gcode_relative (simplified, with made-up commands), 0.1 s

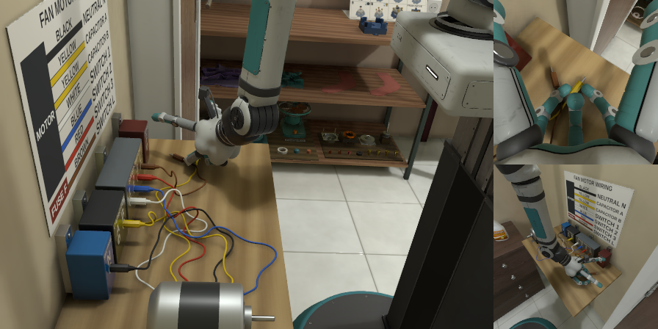R 557 -47 17, 44 -58 -68, -80 9 -59, 89, tips 0 -119 127, 112 -36 129, 11 14 146, 12 -17 93, -16 -5 147. Base. Camera 492 847 556, -4 -85 -53, -100 1 7

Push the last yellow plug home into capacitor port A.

G91 G1 X0.0 Y0.0 Z0.0 A0.0 B0.0 C0.0 S89.3
M100 (middle) 0.3 0.2 1.2
